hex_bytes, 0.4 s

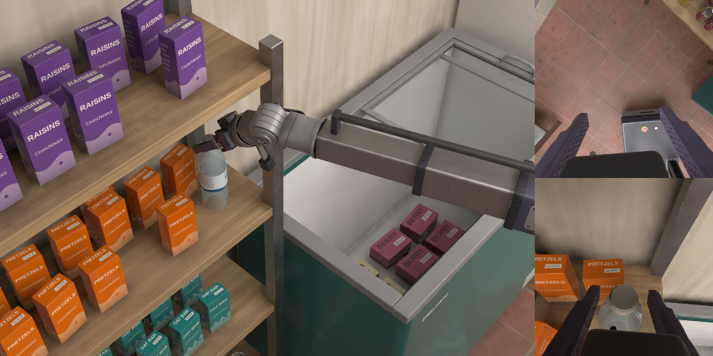R -141 1031 1114, -54 66 52, 69 0 72, 53. L -102 1112 345, 0 100 0, -2 0 100, 80. Camera 2328, -1 72 70, 100 2 0

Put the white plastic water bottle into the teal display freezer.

80680080E7FE80B80175F800800800800800800000
